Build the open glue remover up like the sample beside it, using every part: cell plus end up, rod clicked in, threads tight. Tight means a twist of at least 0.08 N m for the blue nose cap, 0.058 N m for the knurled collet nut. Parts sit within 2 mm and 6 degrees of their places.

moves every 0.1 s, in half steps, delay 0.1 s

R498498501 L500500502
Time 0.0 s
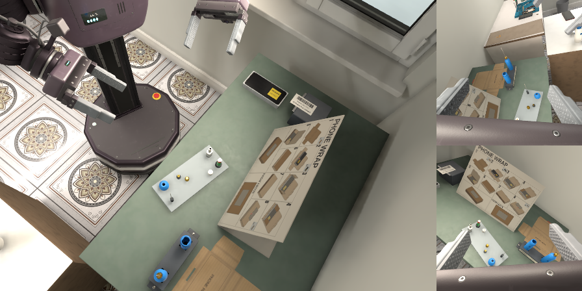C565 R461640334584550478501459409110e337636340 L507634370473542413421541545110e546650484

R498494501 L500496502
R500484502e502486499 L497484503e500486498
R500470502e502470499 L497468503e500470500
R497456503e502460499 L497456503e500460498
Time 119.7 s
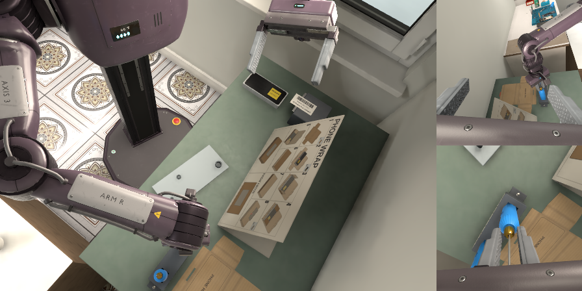C565 R500711272500600500600500502021e431621290 L538604330473542414421541545110e577620445

R497462495
R496448476
R493444463499500498500e503456497
R479442462488500489500e453454488
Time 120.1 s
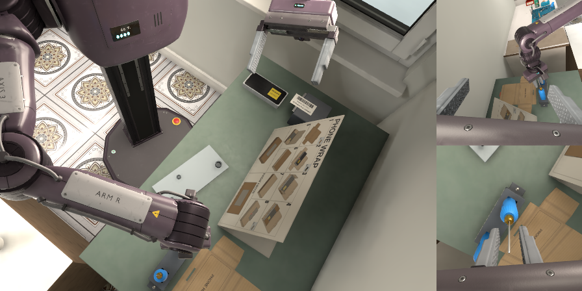C565 R499705270500600500600500502026e431617290 L538604330473542414421541545110e577620445

R460440469477500478500e400470479
R445440480471500470500e361492487
R440440485467500467500
R445444488469500469500
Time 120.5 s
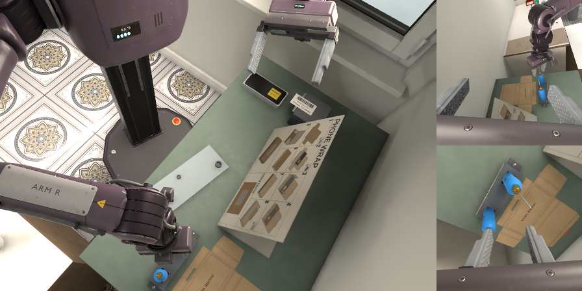C565 R491690263517597482598483504045e411610287 L538604330473542414421541545110e577620445

R457450491474500473500
R470466495482500481500
R480480497488500489500
R490490499493500494500
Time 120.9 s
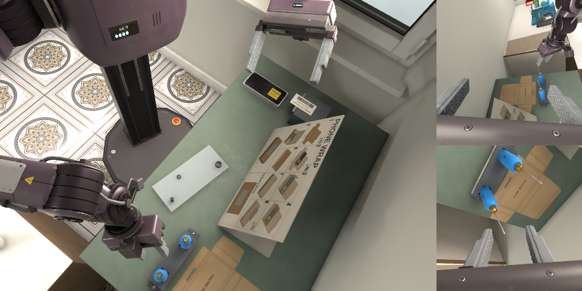C565 R482681261534588466594467508045e387610291 L537604330473542414421541545110e577620445

hold
hold
hold
hold
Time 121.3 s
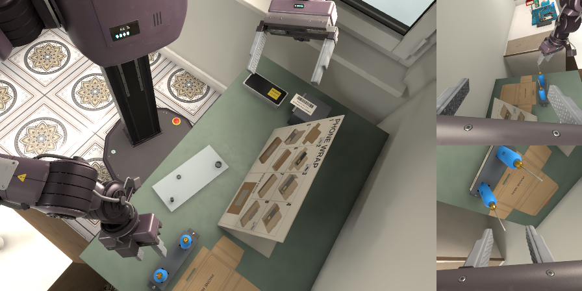C565 R482680261535586464594466509045e383610292 L538604330473542414421541545110e577620445

hold
hold
hold
hold
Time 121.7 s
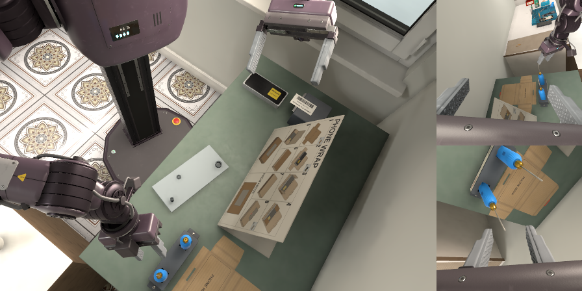C565 R481680261535586464594466509045e384610292 L537604330473542414421541545110e577620445

hold
hold
hold
hold
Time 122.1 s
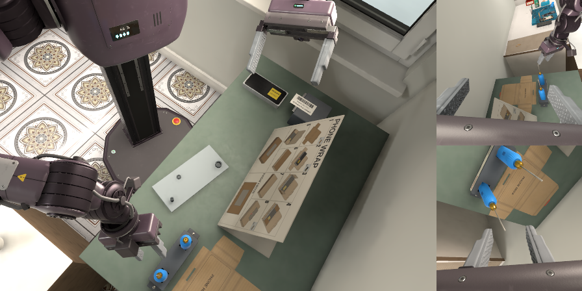C565 R481680261535586464594466509045e384610292 L537604330473542414421541545110e577620445

done
